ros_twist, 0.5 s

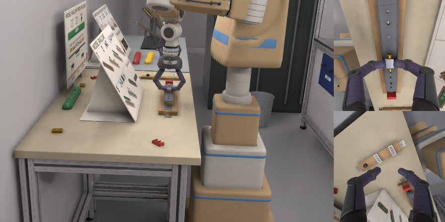R 297 -180 107, -1 0 -100, -86 51 1, 40, tips 0 -28 146, 0 28 147. L 284 113 41, 0 0 -100, 100 1 0, 13, tips 0 16 129, 0 -14 129. Base. Camera 256 1734 548, 2 -94 -34, -100 -4 4

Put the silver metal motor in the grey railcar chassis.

right_twist: {linear: {x: 0.000, y: 0.000, z: 0.000}, angular: {x: 0.00, y: 0.00, z: 0.00}}
right_gripper: {position: 0.040}
right_thumb: {thumb_x: 0.000, thumb_y: 0.000, thumb_z: 0.000}
right_index: {index_x: 0.000, index_y: 0.000, index_z: 0.000}
left_twist: {linear: {x: 0.000, y: 0.000, z: 0.000}, angular: {x: 0.00, y: 0.00, z: 0.00}}
left_gripper: {position: 0.034}
left_thumb: {thumb_x: 0.000, thumb_y: 0.024, thumb_z: 0.004}
left_index: {index_x: 0.000, index_y: -0.029, index_z: 0.004}
cmd_vel: {linear: {x: 0.000, y: 0.000}, angular: {z: 0.000}}
